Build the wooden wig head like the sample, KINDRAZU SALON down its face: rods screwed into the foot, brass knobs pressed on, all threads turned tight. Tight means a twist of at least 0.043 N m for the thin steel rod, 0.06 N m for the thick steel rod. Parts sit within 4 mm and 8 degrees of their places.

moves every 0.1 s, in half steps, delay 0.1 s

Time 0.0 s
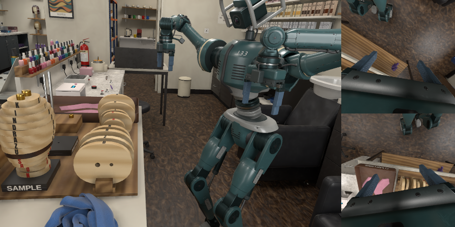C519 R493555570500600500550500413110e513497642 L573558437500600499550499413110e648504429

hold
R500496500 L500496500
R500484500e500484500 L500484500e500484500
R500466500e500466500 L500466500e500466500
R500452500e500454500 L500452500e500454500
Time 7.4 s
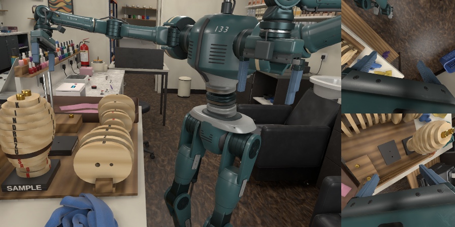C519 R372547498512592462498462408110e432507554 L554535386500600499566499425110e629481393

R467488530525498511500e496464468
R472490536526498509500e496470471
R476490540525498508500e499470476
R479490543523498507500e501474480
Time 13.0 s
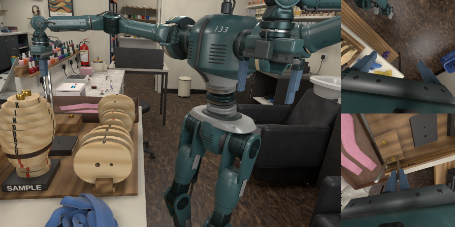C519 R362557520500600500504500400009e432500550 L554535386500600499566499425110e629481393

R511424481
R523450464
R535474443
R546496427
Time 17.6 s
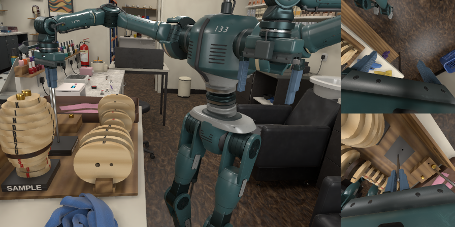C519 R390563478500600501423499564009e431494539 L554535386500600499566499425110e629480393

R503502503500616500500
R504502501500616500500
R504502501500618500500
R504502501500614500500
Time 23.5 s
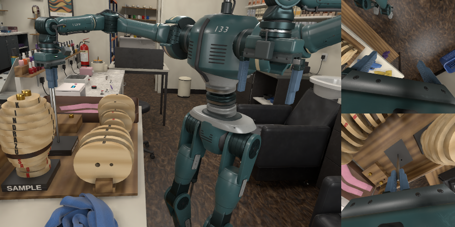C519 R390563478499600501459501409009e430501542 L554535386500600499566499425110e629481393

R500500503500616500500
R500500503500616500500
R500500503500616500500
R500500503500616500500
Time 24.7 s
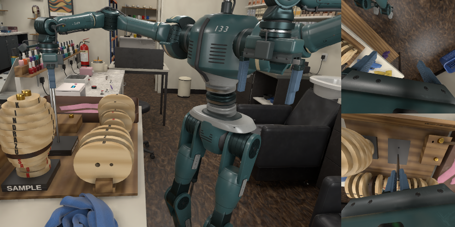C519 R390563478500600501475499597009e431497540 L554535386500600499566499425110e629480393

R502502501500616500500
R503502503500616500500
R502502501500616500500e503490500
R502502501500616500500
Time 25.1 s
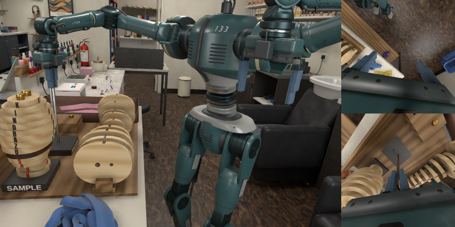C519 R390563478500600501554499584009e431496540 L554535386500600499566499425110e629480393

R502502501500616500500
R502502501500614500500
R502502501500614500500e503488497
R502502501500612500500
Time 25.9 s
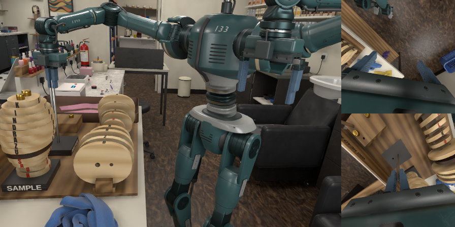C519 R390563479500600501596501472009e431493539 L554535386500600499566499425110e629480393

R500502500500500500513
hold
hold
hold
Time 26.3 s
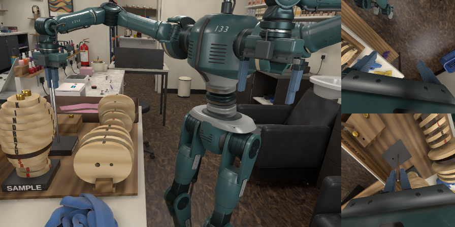C519 R390563479500600501596500471022e431493539 L554535386500600499566499425110e629480393

R500498500500496500500
R500498500500462500500
R500500500500418500500
R499502502500394500500
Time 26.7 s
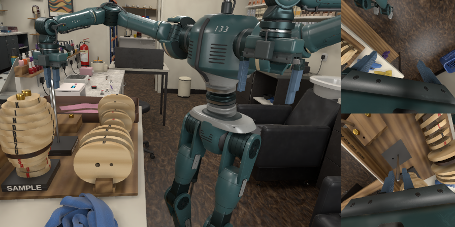C519 R390563479500600501599500490022e431494540 L554535386500600499566499425110e629480393

R500500500500388500500
R500498500500384500500e500500500
R500500500500384500500
R498498499500386500500
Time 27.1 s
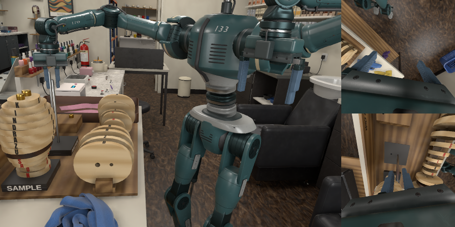C519 R390563479500600501576499565022e431495540 L554535386500600499566499425110e629480393

R500502500502388501500
R500500500500386500500
R500500500500386500500
R500500500500384500500
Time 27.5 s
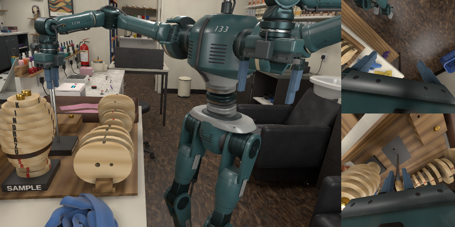C519 R390563479500600501504499600022e431497540 L554535386500600499566499425110e629480393

R500500500500386500500e498502499
R500500500500384500500
R498500499500386500500
R500502500500386500500
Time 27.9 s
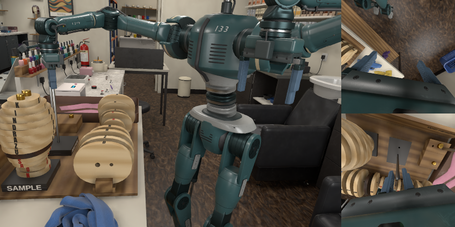C519 R390563479500600501422499563022e430499541 L554535386500600499566499425110e629480393

R500500500500386500500
R500498500500384500500
R500500500500384500500e500500500
R500500500500384500500
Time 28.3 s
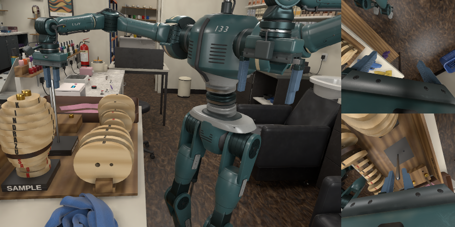C519 R390563478500600501400500496022e430500541 L554535386500600499566499425110e629480393

R500500500500386500500
R500500500500386500500
R498500499500386500500
R499500502502386501500
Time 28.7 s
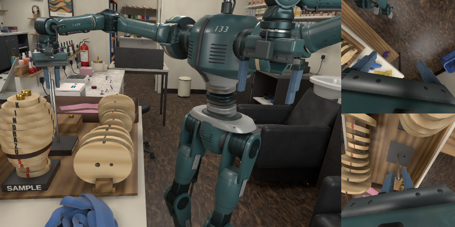C519 R390563478500600501443500418022e430501542 L554535386500600499566499425110e629480393

R499500502502388501500e500500500
R500500500500422500500
R501500498500466500484
R500500500501494498500
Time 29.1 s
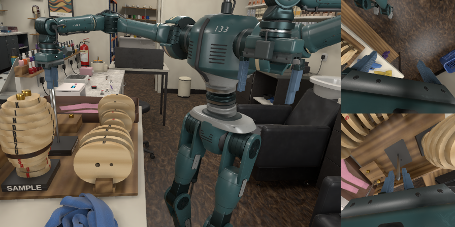C519 R390563478499600501494501400022e430501542 L554535386500600499566499425110e629480393

R500500500
R500500500500500500500
hold
hold
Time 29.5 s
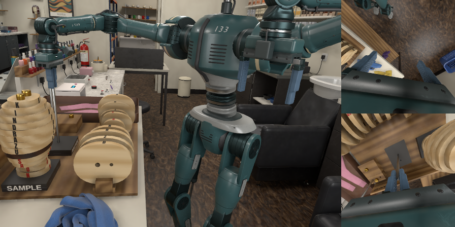C519 R390563478499600501495501400009e430501541 L554535386500600499566499425110e629480393

R500500500500504500496
R502500501500538500500
R502502501500580500500
R500502500500606500500
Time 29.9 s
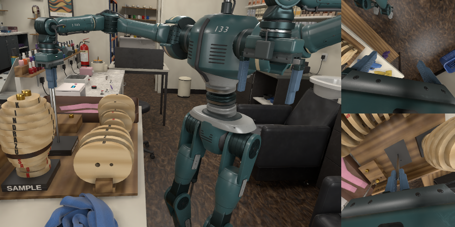C519 R390563478499600501477501403009e430501541 L554535386500600499566499425110e629480393

R500502500500614500500e501492498
R500502500500616500500
R500502500500614500500
R500502500500614500500
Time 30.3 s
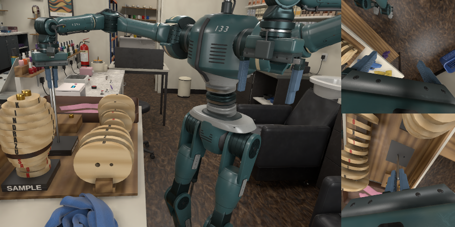C519 R390563478500600502414501450009e430500541 L554535386500600499566499425110e629480393

R500502500499614502500e502494501
R500502500499614502500
R498502499499614502500
R498502499499614502500
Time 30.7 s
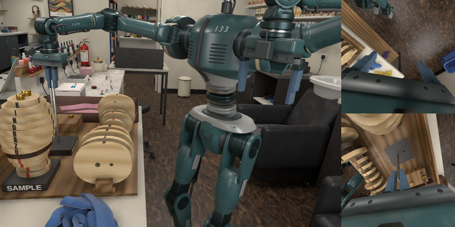C519 R390563478500600502404500529009e430499541 L554535386500600499566499425110e629480393

R498502499499616502500e501490498
R497502500499616502500
R497502500499616502500
R497502500499614502500
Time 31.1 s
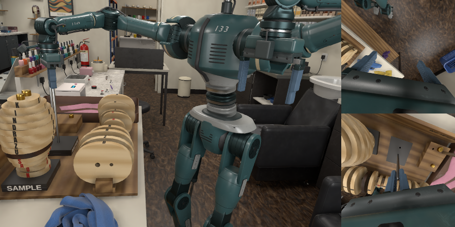C519 R390563478500600501457499590009e430498540 L554535386500600499566499425110e629480393

R497502500500614500500e503490497
R497502500500614500500
R499502502500614500500
R499502502500614500500
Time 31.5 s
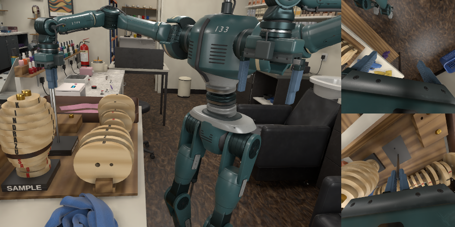C519 R390563478500600501536499593009e431496540 L554535386500600499566500425110e629481393

R499502502500616500500
R499502502500614500500
R499502502500614500500e503486497
R499502502500614500500
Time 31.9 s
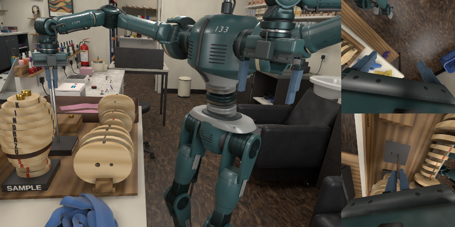C519 R390563478500600501593500536009e431495539 L554535386500600499566499425110e629480393

R499502502500612500500
R499502502500578500500
R499502502500532500500
hold
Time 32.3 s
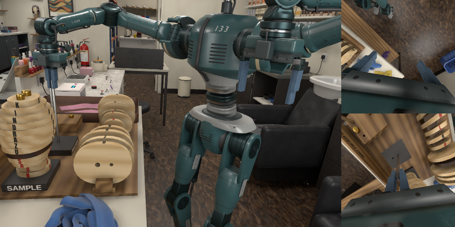C519 R390563478500600501596500473009e431493539 L554535386500600499566499425110e629480393

hold
R500502503500500500513
hold
hold
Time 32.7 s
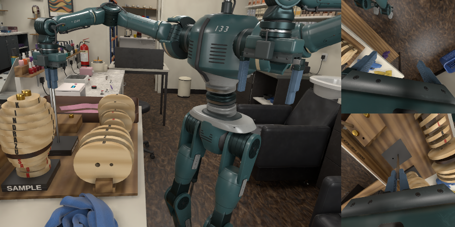C519 R390564479500600501596500472015e431493539 L554535386500600499566499425110e629480393

hold
R500498497500482500500
R500498497500440500500
R500500500500404500500
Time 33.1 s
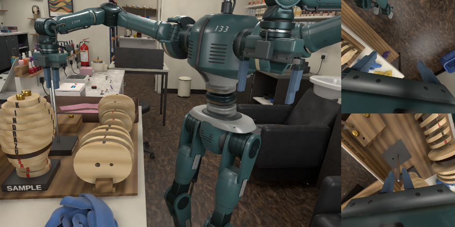C519 R390563478500600501598500481022e431494539 L554535386500600499566499425110e629480393

R500500500500388500500
R500500500500386500500
R500500500500386500500e500504503
R500500500500386500500
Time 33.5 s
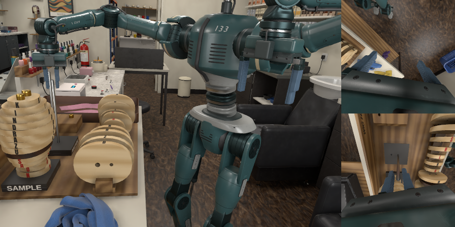C519 R390563478500600501582499557022e431496540 L554535386500600499566499425110e629480393

R500500500500386500500
R500500500500386500500
R500500500500386500500
R500500500500386500500e500504503
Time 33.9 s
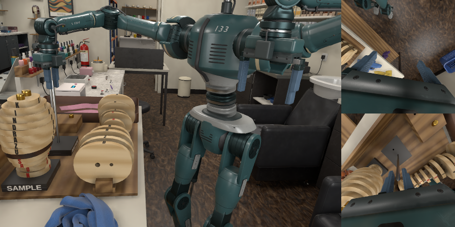C519 R390563478500600501514499599022e430498540 L554535386500600499566499425110e629480393

R500500500500386500500
R500500500500386500500
R500502500500386500500
R500500500500386500500e500502503
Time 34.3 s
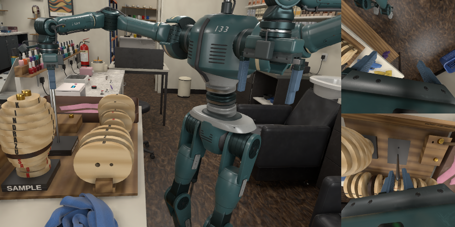C519 R390563478500600502438499578022e430499541 L554535386500600499566499425110e629480393

R500500500500384500500
R500500500500386500500
R500500500500386500500
R500500500500388500500
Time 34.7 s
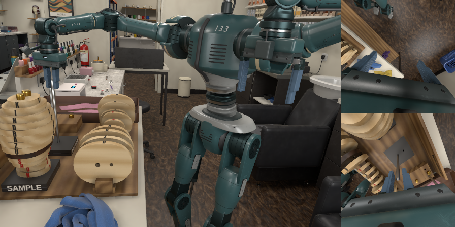C519 R390564478500600502400500507022e430500541 L554535386500600499566499425110e629480393

R500500500500386500500e500500500
R500500500500386500500
R498500499500384500500
R500500500500384500500
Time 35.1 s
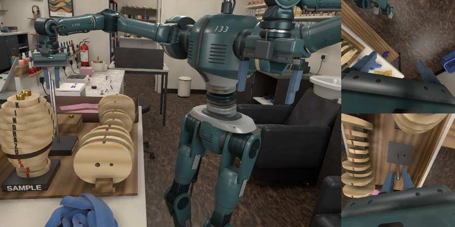C519 R390563478500600501427500432022e430501541 L554535386500600499566499425110e629480393

R500500500500386500500
R500500500500404500500
R500500500500444500500e500494497
R500500500502482501484
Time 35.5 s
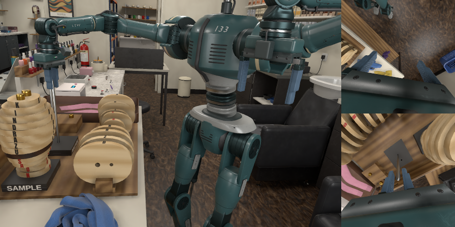C519 R390564478500600501491501400022e430502542 L554535386500600499566499425110e629480393

hold
R500500500500500500500
hold
hold
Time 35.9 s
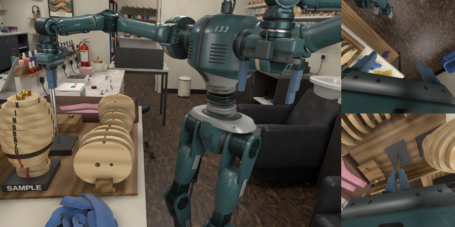C519 R390563478499600501494501400009e430501541 L554535386500600499566499425110e629480393

hold
R500500500500518500496
R500500500500560500500
R500502500498596499500
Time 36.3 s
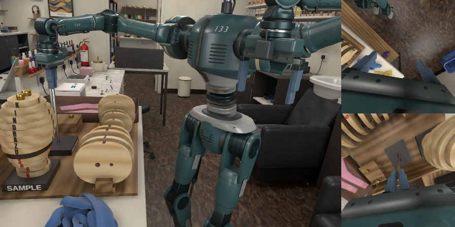C519 R390563478499600501476501403009e430501541 L554535386500600499566499425110e629480393

R500502500498612499500
R500502500498616499500
R500502500498614499500
R500502500498614499500e503492503
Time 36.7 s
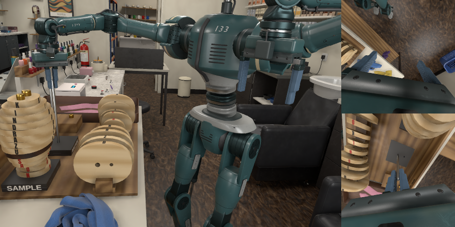C519 R390563478500600502413501451009e430501541 L554535386500600499566499425110e629480393

R500502500499614502500
R500502500499614502500
R500502500499614502500
R500502500499614502500
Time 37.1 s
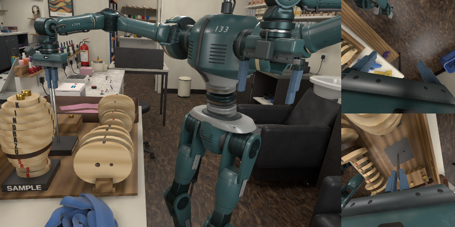C519 R390563478500600502405500530009e430500541 L554535386500600499566499425110e629480393

R498502499499614502500e501490498
R497502500499614502500
R499502502499616502500
R500502500499614502500
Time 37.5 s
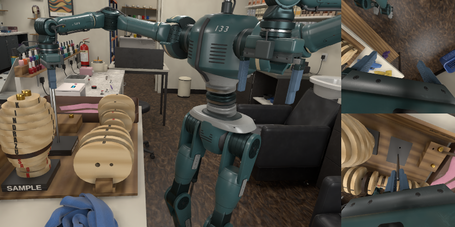C519 R390564478500600501457499590009e430498540 L554535386500600499566499425110e629480393

R498502499500614500500
R498502499500614500500e501490493
R499502502500616500500
R499502502500616500500
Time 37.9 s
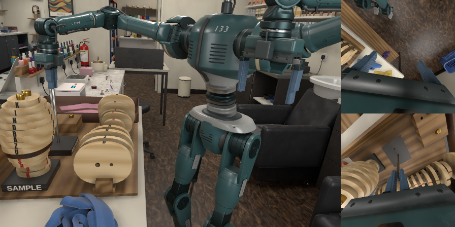C519 R390564478500600501547499588009e431497540 L554535386500600499566499425110e629480393

R500502500500614500500
R500502500500614500500
R500502500500614500500e503488497
R500502500500616500500
